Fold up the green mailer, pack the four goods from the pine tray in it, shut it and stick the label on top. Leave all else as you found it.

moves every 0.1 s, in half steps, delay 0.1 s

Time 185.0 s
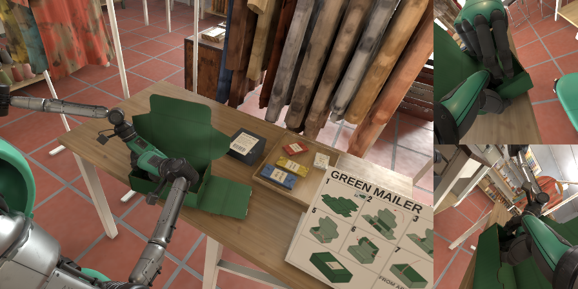C542 R453658390476589538421460546050t514516624i524584625m506578625r490540566l479539560e467625284 L446673402490599488405494530003t516464624i520446624m504446624r488446621l473445609e350601401

Ri500488501
Rt502498501i500488501
Ri500487501
R496538503i500487500
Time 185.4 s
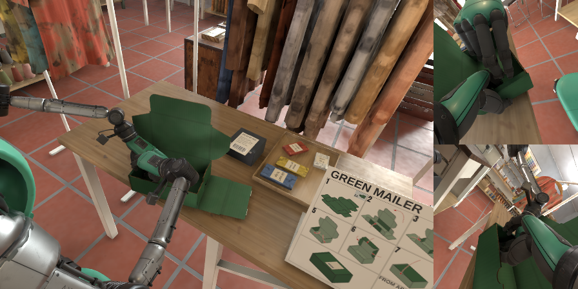C542 R453657390476589538421459546050t514515624i524582626m506578625r490540566l479539560e467625284 L446673402490599488405494530003t516464624i520446624m504445624r488446621l473445609e350601401

Ri500486499 Lt500466483i500515493m501505498r500501500
Ri500485499 Lt499472487i500511495m501503499r500500501
Lt498477491i500509497m501502500r500499501
Rt502501500i500485499 Lt497480492i499507497m500500501
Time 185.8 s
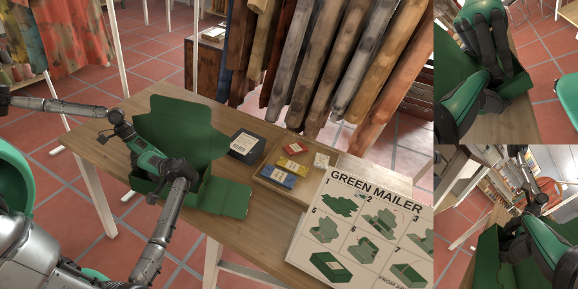C542 R452657390476589538421459546051t515514625i524581626m506578625r490540566l479539560e467625284 L446673402490599488405494530004t516464624i521445624m504445624r488446622l473445609e350601401

Lt497483494i499507498r499498501
Rt502501499i500484498 Lt498485495i499506498m500499501
Lt498486495i500505498
Ri500483498 Lt499487496l500499500
Ri500499500 Li500504498m500498501
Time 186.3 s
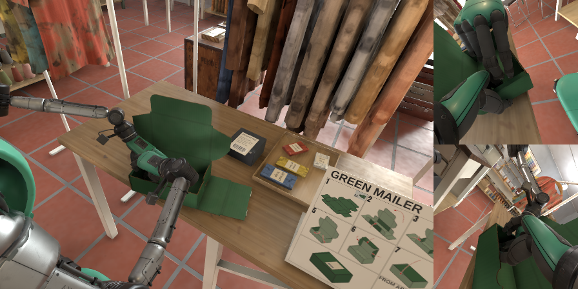C542 R452660390477590537421461546044t515516624i524572625m506578625r490540566l479539560e467625284 L446673402490599488405494529005t515465624i520445625m504445624r488446621l473445609e350601401

R500506500t501500500i500510501 Lt499483494i500505498m500499501
R500498500i500512501m500501501 Lt501473488i499511495m500501500r500499501
R500488500 Lt503463481i499517492m500505498r500501500
R500478500t500499501 L498514500
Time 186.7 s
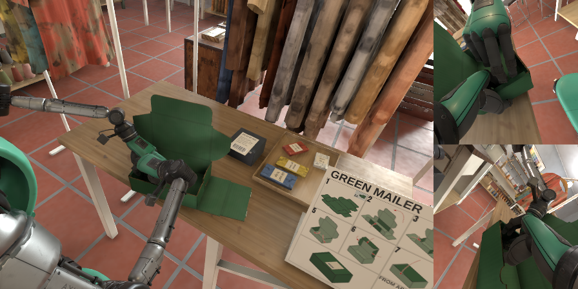C542 R452661390479591536420463547045t516516624i524575625m506578625r490540566l479539560e467625284 L446673402490599488405494530004t516465624i520445624m504445624r488446621l473444609e350601401

R502476500498498498500i500503501 Lt503463481
R503478504493490497500 Li502516493
R504480507491482496500t499500500i500501500 Li503516493m501506498
R502486510491482496500
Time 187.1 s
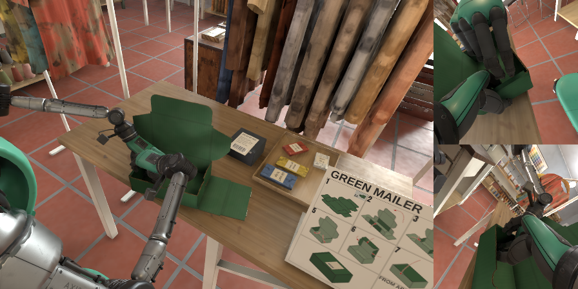C542 R452656390479592533418465545049t516515625i524579626m506579626r490540566l479539560e469624285 L446673402490599488405494530003t515464624i516446624m504445624r487445621l473444609e350601401

R498492509491488496500
R497500505495494497500 Lt502464481i498517492
R498508500
R498514500
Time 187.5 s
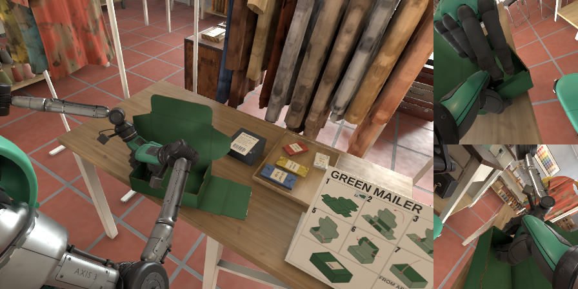C542 R452654391480594526413470539049t515515625i524579625m506579626r490540566l479539560e472622291 L446673403490599487405494530003t516464624i523446624m505445624r488446621l473444609e350601401

R500518502
R502518502
R502518502
R502520502i500498501
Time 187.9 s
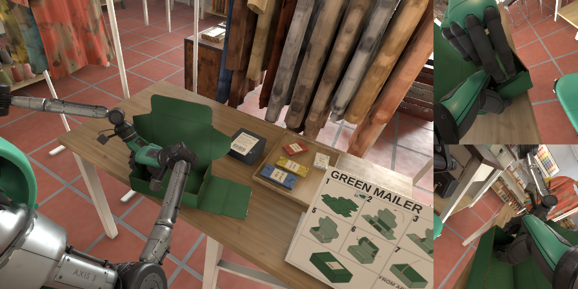C542 R452656391479594527413470538050t515515625i524580625m506579626r490540566l479539560e471622291 L446673402490599488405494530003t515463624i517445624m505445624r487445621l473444609e350601401

R500520502498500498500i500497501
Ri500496501
R500518502i500495500
Ri500494500
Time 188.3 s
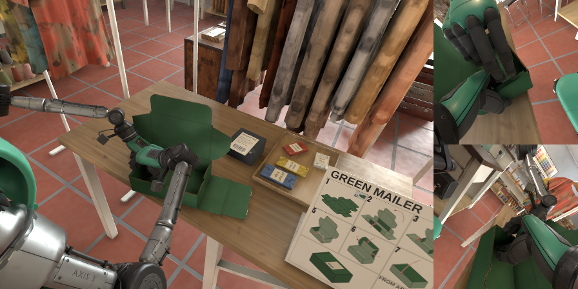C542 R452656391478594527413468538050t515515625i524581626m506579626r490540566l479539560e471623291 L446673402490599488405494530003t515464624i517445624m505445624r487445621l473444609e350601401

hold
Ri500493500
R502524500
R502530500i500492500
R502534500
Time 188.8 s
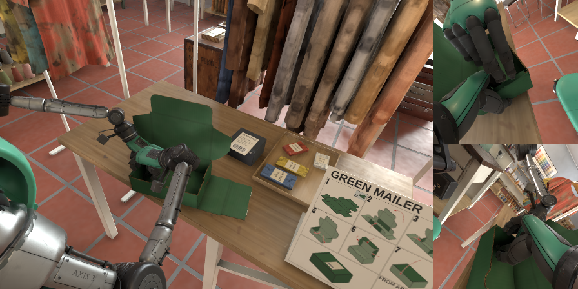C542 R452656391477593527413468538050t515515625i524582625m506579626r490540566l479539560e471623291 L446673402490599488405494530003t515463624i517445624m505445624r487445621l473444609e350601401

R502538500i500490500
R502542502
R502546502i500487500
R502546500i499485500
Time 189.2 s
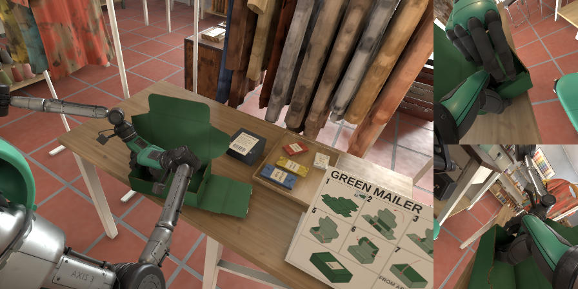C542 R452657391475593528414466537052t515515625i524586625m506579626r490540566l479539560e470623291 L446673402491599488405494530004t515464624i517446624m505445624r487445621l473444609e350601401

R502544500i499481499
Ri499478499 Lt502463481m500505499
Ri499475498
Ri499474498
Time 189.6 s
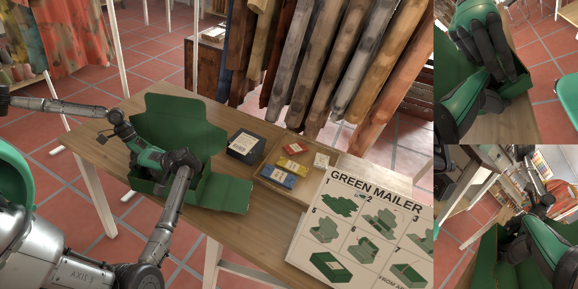C542 R452657391474592529414464537054t515515625i524588625m506579626r490540566l479539560e470623291 L446673402491599488405495530004t515464624i517446624m504445624r487445621l473444609e350602401

Ri499472498
Ri499471497 Lt502466483i502516493m500504499
Ri498470497 L498518502t500473488i503512495m500502500r500499501
Ri498471496 L498520502t499478491i503510496m500501501
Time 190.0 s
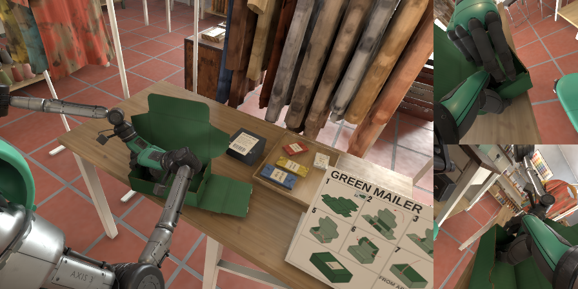C542 R452657391474592529414464537052t515515625i524584625m506579626r490540566l479539560e470623291 L446673402491599488405495530004t514464624i517446624m504445624r487445621l473444609e350602401

Ri498471496 L498522502t499482493i503508497m500499501r500498501
Ri498472495 L498524502t499484495i501506498
Ri498471495 Lt499486495i500505498m500498502
Lt502489497i499503499m500500501r500501500l500499500
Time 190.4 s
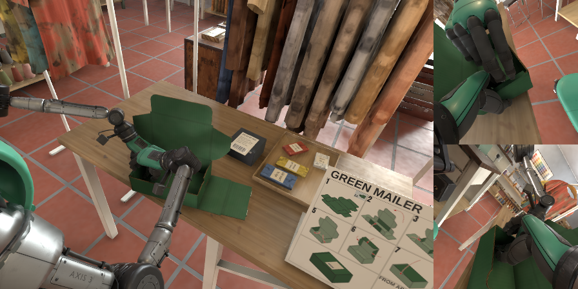C542 R451657391474592529414464537050t515515625i523581625m506579626r490540566l479539560e470623291 L446674402491599488405495529004t515464624i521445625m504445623r488446621l473444609e351602401

Ri499472495 Lt501490497r500500501
Ri499472495 Li500503499
Ri499472495 Lt501491497i500502499
Lm500499501l500499500
hold
L498516500t500491498r500499500
L500508500496498503500l500499500
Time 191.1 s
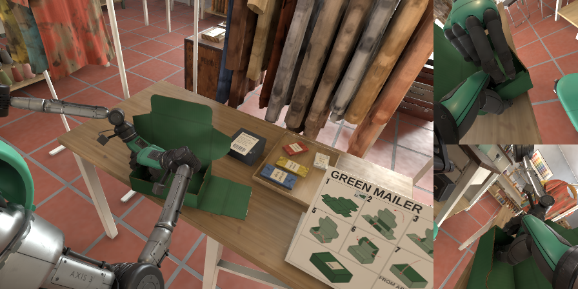C542 R451656391474592529415464537049t515515625i524580625m506579626r490540566l479539560e470623291 L446674402491599488405495530005t515465624i520445624m504446623r488446621l473442609e351602401

L500502500496496499500i500502500
L500498498495496495500
L500496498494498489500t501493498l500499500
L500494500493498485500
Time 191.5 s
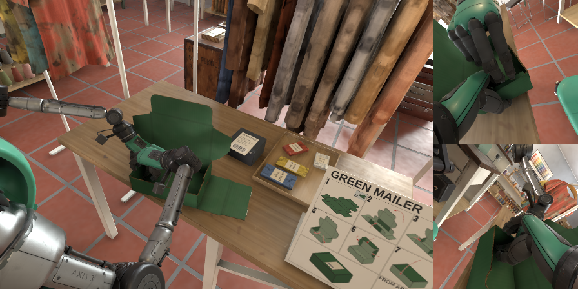C542 R451656392474592529415464537049t515515625i525580625m506579626r490540566l479539560e470623291 L446673402494599486404498527006t514465625i521444625m504443625r488444622l473442609e349602401

L500492500494498483500t503492498i500504499m500503499
L500492502494496483500
L501490504494496483500l499499500
L499492504495498485500i500503499m500503499
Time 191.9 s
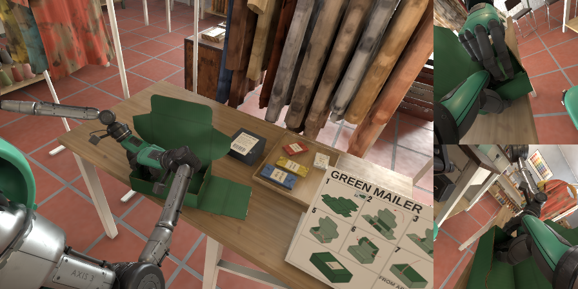C542 R451656392474592529415464537049t515515625i525580625m506579626r490540566l479539560e470623291 L446672402505598483404510526006t514465625i521444625m504444625r488444622l473441609e343605401

L501494504496498491500
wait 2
Ri497473496 Lt502488497i500505498m500504498r500503499
L503500504t503478491i499511495m501507496r500504498
L503502504t505466484i499517492m501511494r501506498l500501500
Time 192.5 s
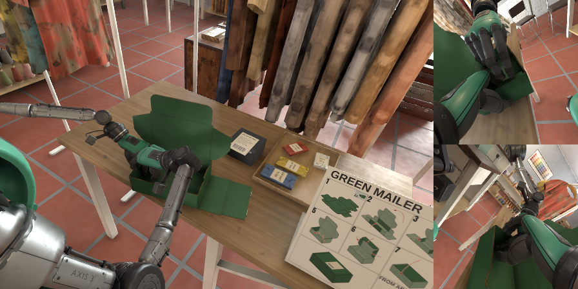C542 R451656392474592529415464537049t515515625i525580625m506579626r490540566l479539560e470623291 L446670402513597480404517524006t515465625i521444625m504444625r487443622l472440609e339607400

Ri497473495 L503504504500500502500t505464482i499518492
Ri497472495 L505504503501502506500m500511494r501506498
L507506503502502510500
L506508501502502512500l500501500
Ri498472494 L504512501503502514500
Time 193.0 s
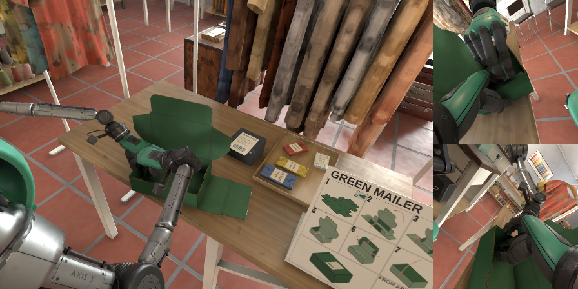C542 R451656391474592529414464537049t515515625i523580626m506579626r490540566l479539560e470623291 L446671402509598482404514525004t516464625i525446625m503445624r488445622l472441609e341606400

L504514501503502516500
Ri499472494 L504516501503502516500
L504518501503502516500
L504520501503502516500
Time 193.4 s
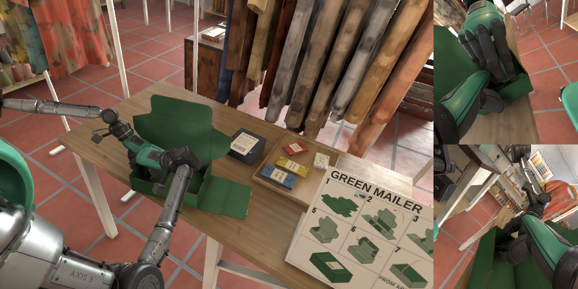C542 R451656391474592529414464537049t515515625i523579625m506579626r490540566l479539560e470623291 L446671402499599484404504527003t516464625i525447625m503446624r488446621l472442609e346603401

L502522502503502514500
L503524504503502514500e520492500
Le516494501
L500524502501500506500t504462481i495516492m502508496l500501500
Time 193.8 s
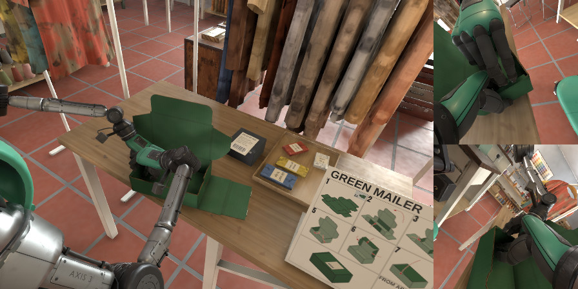C542 R451656391474592529414464537049t515515625i523578625m506579626r490540566l479539560e470623291 L446671402490599487404494528003t516465625i525447624m503447623r488447621l472442609e350601402

hold
Li497515493m501506498
hold
hold
